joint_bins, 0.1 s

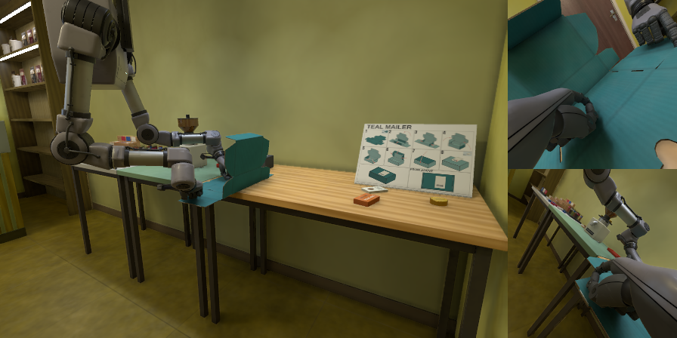R joints -20 -4 105 52 -76 -87, 276 -77 760, 8 31 -95, 23 92 32, 0, tips 33 78 95, 27 111 121, 5 40 64, -11 38 59, -27 36 54. L joints 10 0 79 48 -72 -76, 482 124 775, 9 -21 -97, -37 90 -23, 0, tips 33 -78 95, 27 -111 121, 5 -41 64, -11 -37 59, -27 -36 54. Torso joints 692. Base. Camera 212 -1091 1110, 30 93 -21, 95 -32 -2

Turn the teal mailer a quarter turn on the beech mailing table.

130 137 127 135 130 133 0 128 128 128 128 128 128 128 128 128 128 128 128 128 128 128 124 129 133 128 129 130 0 128 128 128 128 128 128 128 128 128 128 128 128 128 128 128 128 128 128 128
